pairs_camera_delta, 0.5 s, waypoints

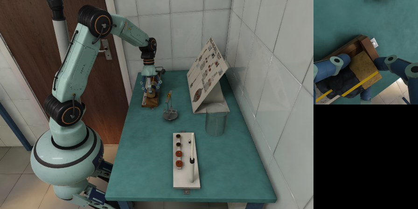R -33 -77 1150, 6 94 33, -90 19 -39, 44, tips 0 -34 146, 20 9 144, -30 17 146. Base. Camera 1545, -9 -79 -61

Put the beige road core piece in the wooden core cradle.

position x=+1 y=+20 z=+16 rotation rx=+0.1 ry=+0.1 rz=+0.0 grip=-15 thumb thumb_x=+0 thumb_y=+21 thumb_z=-7 index index_x=-4 index_y=-5 index_z=-2 middle middle_x=+17 middle_y=-22 middle_z=-9 | base forward=+0 left=+0 turn_left=+0.0
